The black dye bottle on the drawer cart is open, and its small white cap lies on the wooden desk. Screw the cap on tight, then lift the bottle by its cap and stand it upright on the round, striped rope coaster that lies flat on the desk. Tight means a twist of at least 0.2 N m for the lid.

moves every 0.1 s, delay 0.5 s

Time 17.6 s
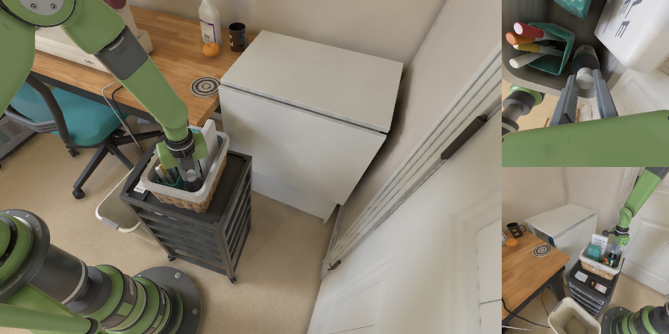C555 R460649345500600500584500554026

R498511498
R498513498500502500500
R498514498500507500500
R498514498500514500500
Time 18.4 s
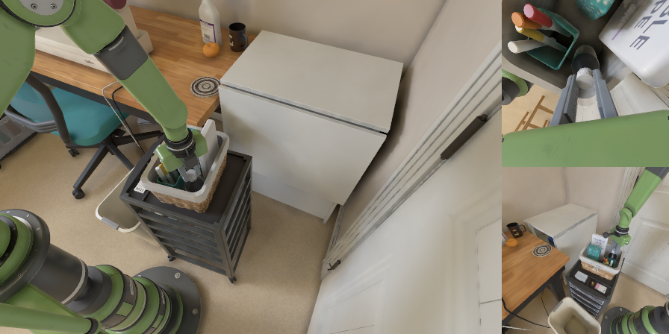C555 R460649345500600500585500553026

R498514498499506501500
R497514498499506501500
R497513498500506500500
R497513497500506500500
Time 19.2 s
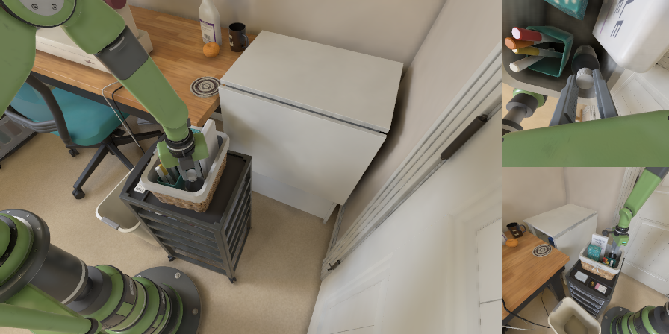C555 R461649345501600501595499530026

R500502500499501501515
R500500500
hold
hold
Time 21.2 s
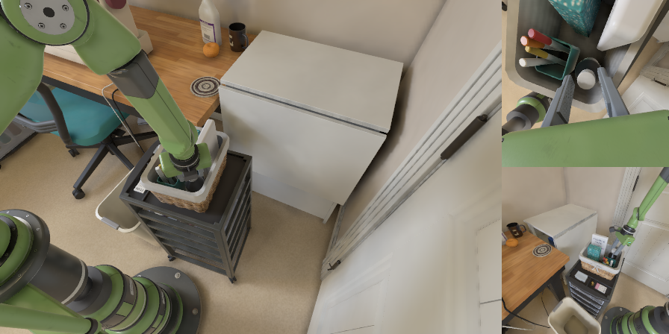C555 R459648347486594532594502534041

R500493501530501510500
R499496500517501506469
R499498501507500503500
hold
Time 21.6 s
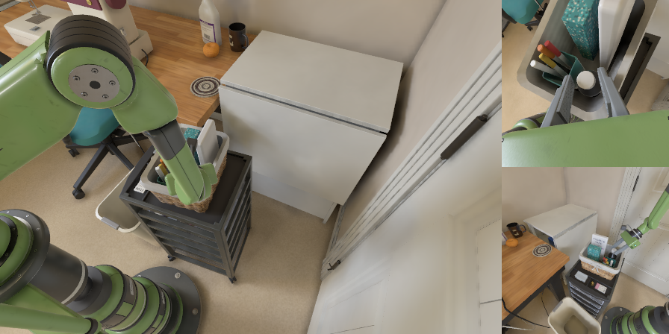C555 R459646349472557577594501534041

hold
R499500500500500500500
hold
R500500500
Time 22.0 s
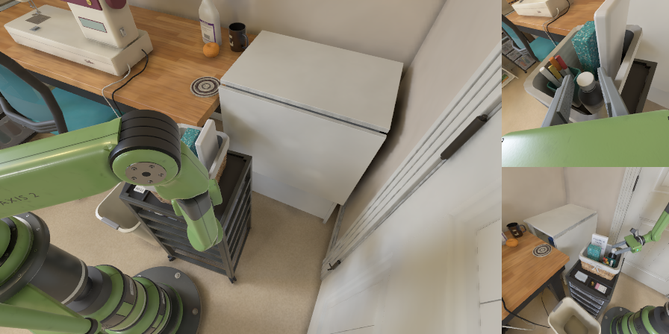C555 R459644349469536588594501533036

hold
hold
R500495500
R500488500501500499500
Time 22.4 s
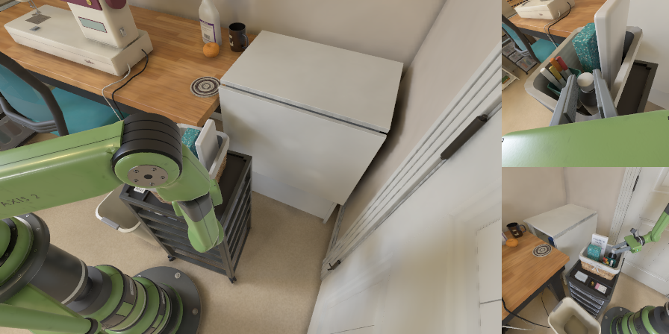C555 R459644349469536588594501533026

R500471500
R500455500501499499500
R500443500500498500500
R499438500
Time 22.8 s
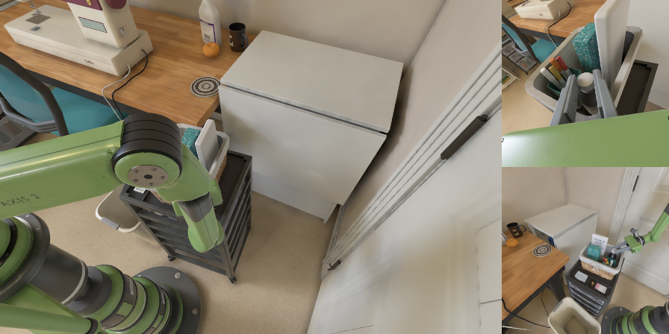C555 R459644349468536588594501533026

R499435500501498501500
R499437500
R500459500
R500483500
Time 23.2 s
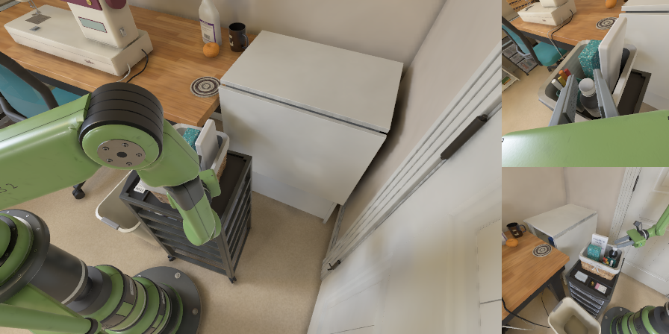C555 R459628349468536588594500534027

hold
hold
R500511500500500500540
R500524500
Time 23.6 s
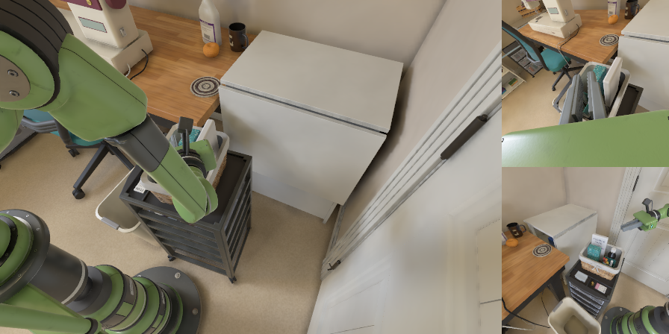C555 R459604349467536587593500536010

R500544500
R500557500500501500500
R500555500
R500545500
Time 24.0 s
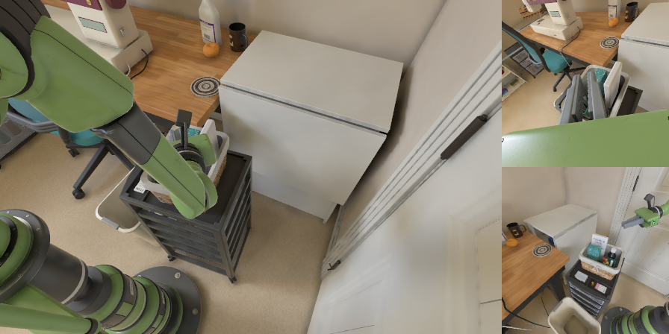C555 R459606349467536587593500536011

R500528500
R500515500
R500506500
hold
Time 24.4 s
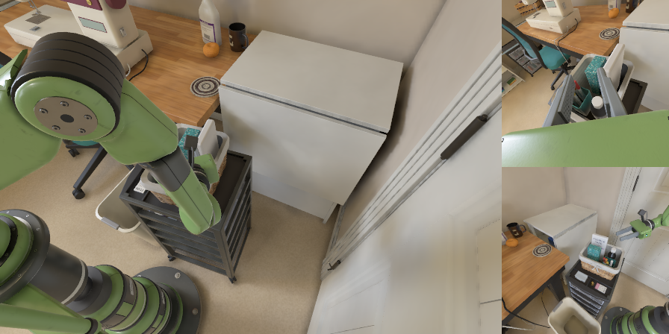C555 R459627349467535588594500535050

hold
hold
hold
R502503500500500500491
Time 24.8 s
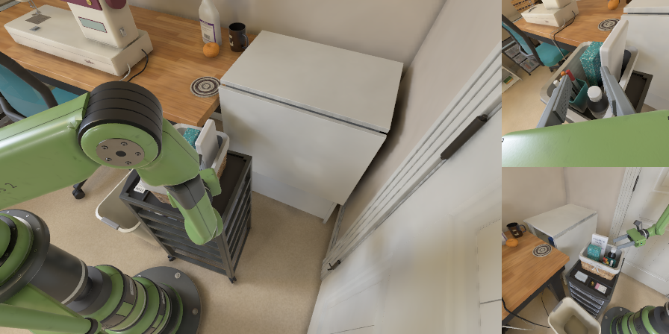C555 R459633349467535588594500535050

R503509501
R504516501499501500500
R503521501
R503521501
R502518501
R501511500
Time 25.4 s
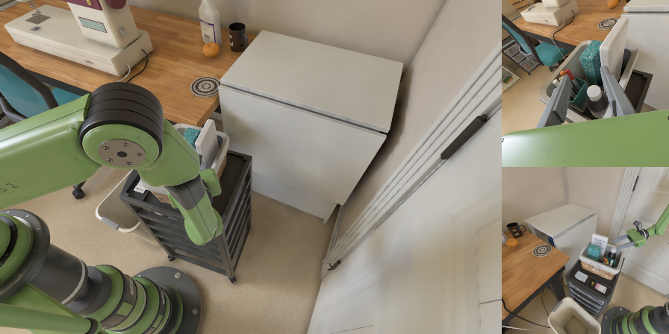C555 R459634349467536588594500535050

R500506500
hold
hold
R500500500500500500469
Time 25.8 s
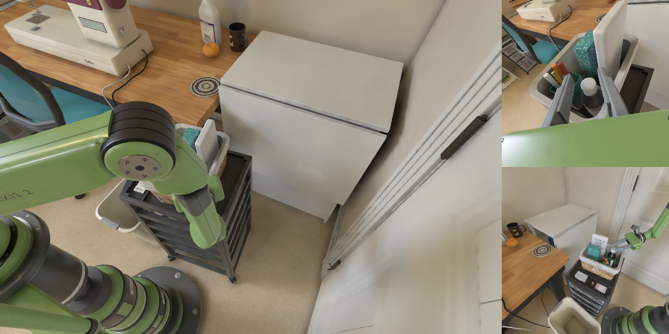C555 R461642350468536588594500534041

hold
hold
hold
hold
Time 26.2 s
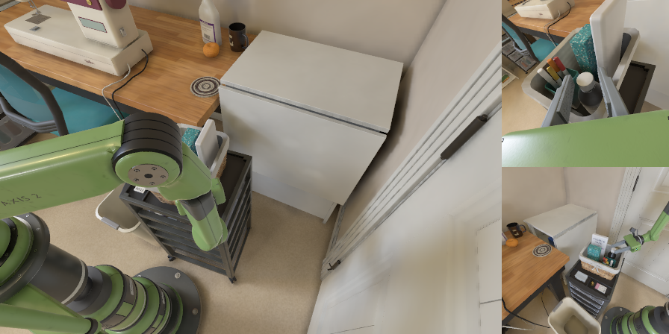C555 R461644350468536587594500534041

hold
hold
hold
R500495500
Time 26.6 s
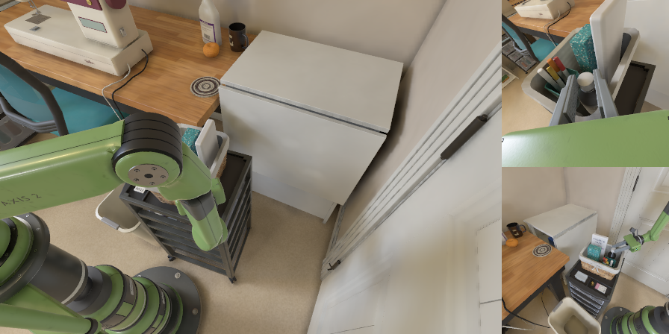C555 R461644350468536588594500534027

R500487500
R500471500
R500455500501499500500
R500443500
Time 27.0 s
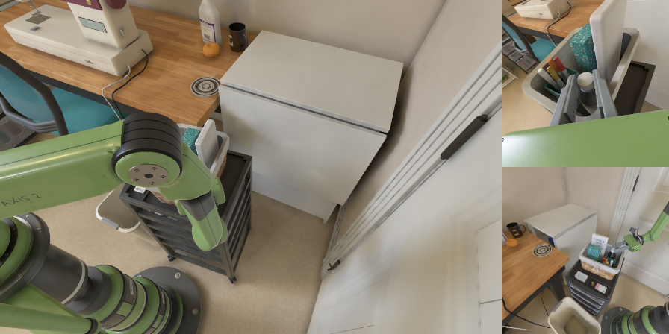C555 R461644350468536588594500534026

R500437500501499500500
R500435500501498500500
R500434500
R499435501501498501500
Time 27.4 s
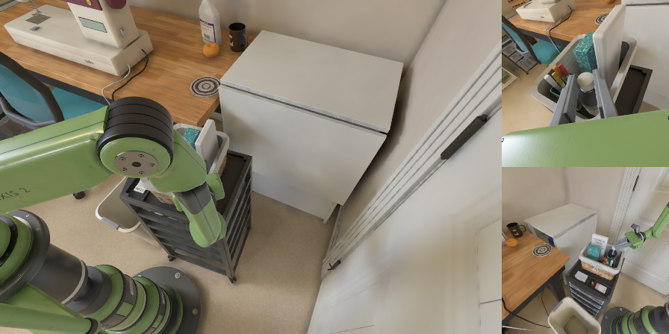C555 R461634350468537587594500534026

R498437505501498501500
R496448521501498500500
R494462540501498500500
R491482554501498500500
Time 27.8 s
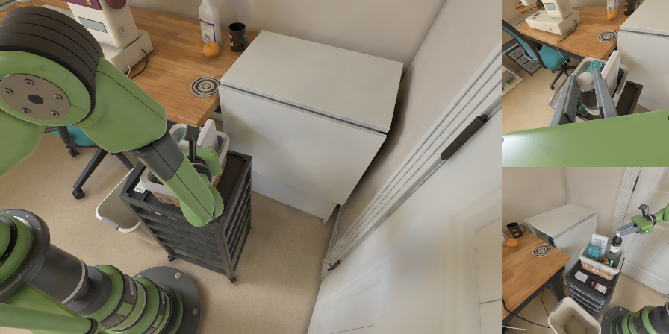C555 R461608350466537587593500536026

R491498560
R492510562
R494516563500503500500
R496520563500505500500
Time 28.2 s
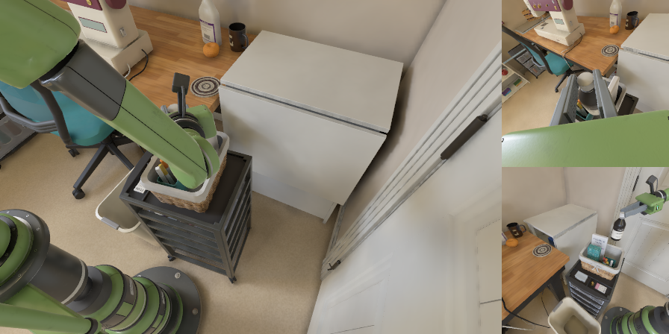C555 R459585361464536586592500539026

R498522562500507500500
R499524562500508500500
R500525560500509500500
R501527559500510500500
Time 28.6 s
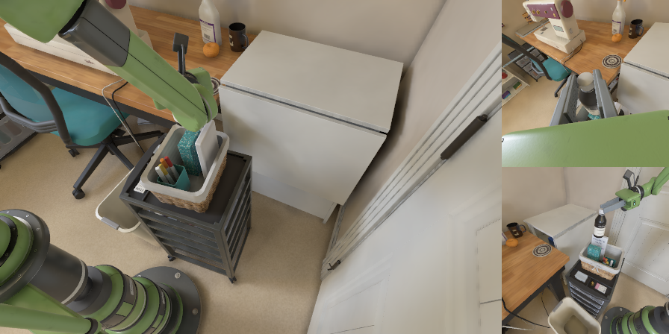C555 R455588383463536586592500539026

R502528559500511500500
R503529559500511500500
R503530560500512499500
R503530559500513499500
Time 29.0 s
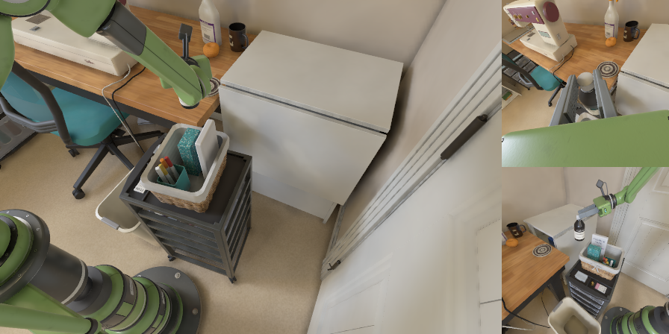C555 R454599411473536589596500529026

R503530558500514500500
R504530557500515500500
R504530556500516499500
R504527549500517499500
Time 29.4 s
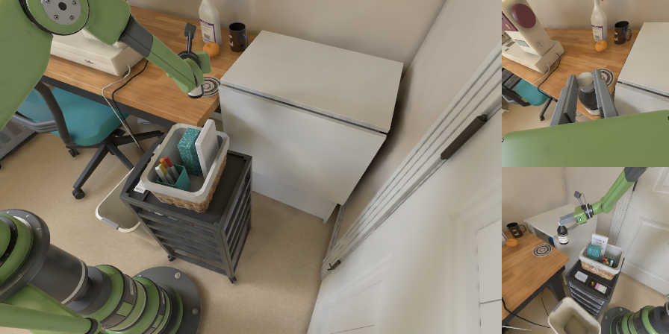C555 R455608432484536592599500517026

R503525543500516500500
R502519531500513500500
R502514520500510500500
R503508510500506500500
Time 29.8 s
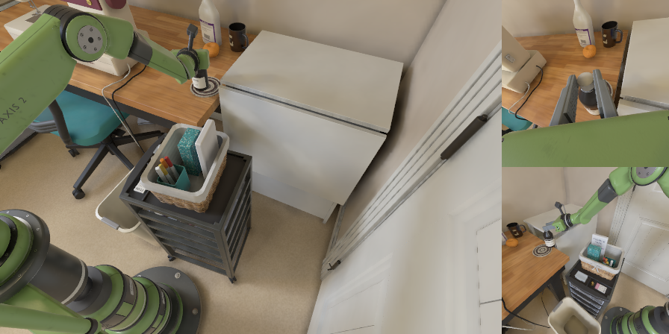C555 R455620456502536593600500497026

R502505504
R502501501
hold
hold
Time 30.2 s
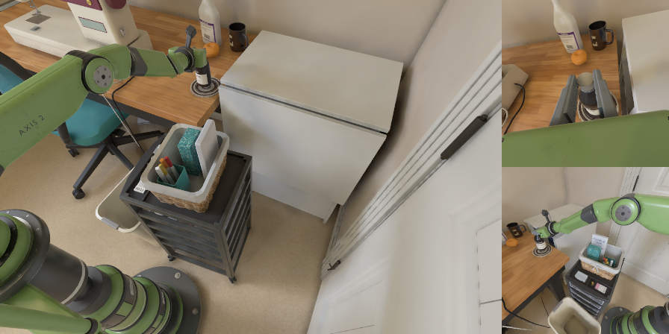C555 R456627470519536591598500479026

hold
hold
R501501500
R500503500
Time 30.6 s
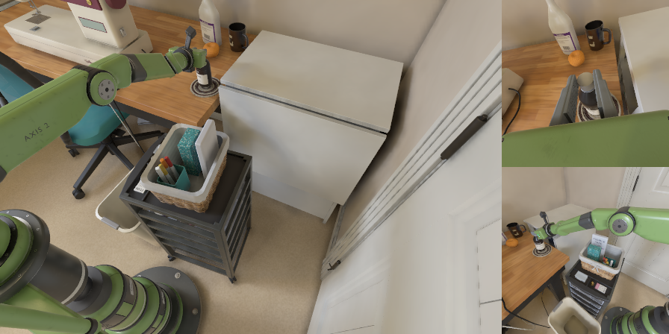C555 R456628471521536591597500477026

R500504500
R500504501
R500505501
R500505500
